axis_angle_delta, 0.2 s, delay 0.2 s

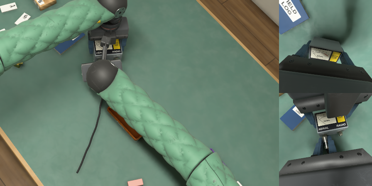R 922 -206 32, 58 13 -80, 36 -93 11, 17. L 990 -207 29, -7 -2 -100, 37 -93 0, 85. Camera 286 -305 1184, 45 -3 -89, 21 -97 13

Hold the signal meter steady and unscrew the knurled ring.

right position: 0.0 0.1 -0.3; rotation: -0.94 -0.35 0.00 38.1; gripper: 0.0
left position: 0.0 0.1 -0.1; rotation: 0.40 -0.30 0.87 0.5; gripper: 7.5
